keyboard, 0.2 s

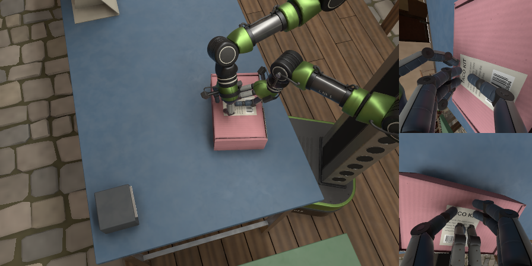R 82 1002 581, -5 99 11, -38 -12 92, 27, tips 0 -23 146, 12 21 146, -12 20 146. L 127 1002 589, -77 64 -2, 64 77 2, 10, tips 0 12 144, 12 -15 146, -12 -15 147. Base. Camera 1105, 0 90 43, 100 0 0

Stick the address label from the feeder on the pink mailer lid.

R> a1 x2 thumb 0 1 -1 L> d14 f1 w1 z13 thumb 0 3 1
